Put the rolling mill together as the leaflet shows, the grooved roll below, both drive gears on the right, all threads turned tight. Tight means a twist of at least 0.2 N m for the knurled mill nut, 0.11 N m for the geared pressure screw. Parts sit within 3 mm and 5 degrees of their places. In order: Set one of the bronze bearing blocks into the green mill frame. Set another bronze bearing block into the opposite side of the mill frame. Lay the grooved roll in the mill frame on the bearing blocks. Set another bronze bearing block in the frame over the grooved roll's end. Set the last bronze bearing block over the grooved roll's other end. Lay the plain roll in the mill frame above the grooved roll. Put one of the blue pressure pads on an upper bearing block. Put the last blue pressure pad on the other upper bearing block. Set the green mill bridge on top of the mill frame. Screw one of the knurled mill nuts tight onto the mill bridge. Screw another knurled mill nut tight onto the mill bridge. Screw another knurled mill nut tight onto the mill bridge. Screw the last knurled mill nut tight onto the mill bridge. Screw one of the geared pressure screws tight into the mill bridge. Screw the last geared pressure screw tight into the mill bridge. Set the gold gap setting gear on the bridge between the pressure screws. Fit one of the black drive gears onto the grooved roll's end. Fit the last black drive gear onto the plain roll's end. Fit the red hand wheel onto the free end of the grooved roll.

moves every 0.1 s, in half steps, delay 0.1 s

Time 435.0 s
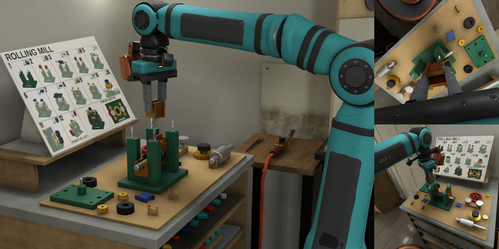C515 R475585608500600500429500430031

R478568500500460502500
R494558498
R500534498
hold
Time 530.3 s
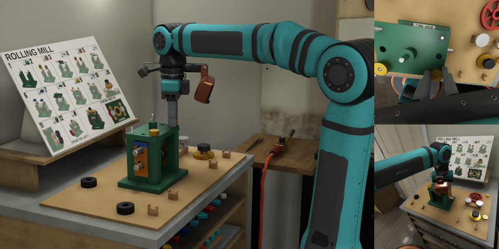C515 R487600627500600500520500598023

R502496498500568500500
hold
hold
hold
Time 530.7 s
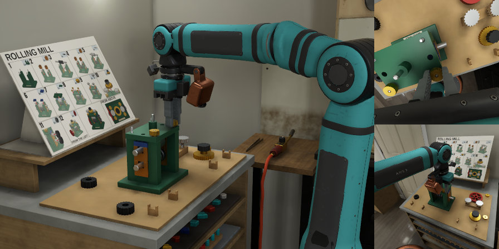C515 R487600627500600500557500582023

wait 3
R502494498
hold
hold
R502494498500500500510
R502494498500500500509
hold
hold
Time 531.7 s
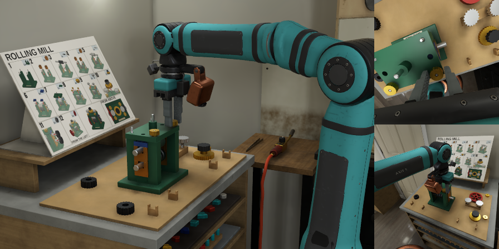C515 R488599627500600500557500582032

R500500498500476500500
R502500498500432500500
R502498498500392500500
R502498498500372500500
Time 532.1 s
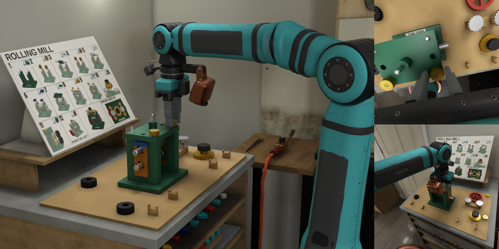C515 R487599627500600500537500593032

R502498498500368500500
R502498498500366502500
R502498498500366502500
R502498498500366502500
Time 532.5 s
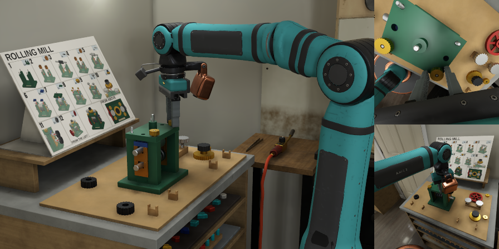C515 R487599627500600499459501591032

R502498498502366500500
R502498498502366500500
R502496498502364500500
R502496498500364500500
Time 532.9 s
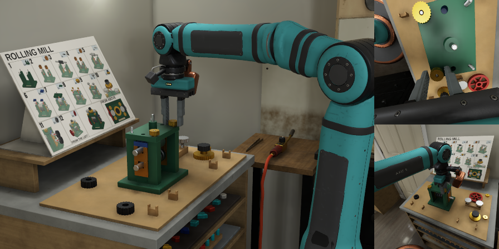C515 R488599627500600500403500524032

R502498500500366500500
R502498500500384500500
R502498500500424502500
R502498498500464502468
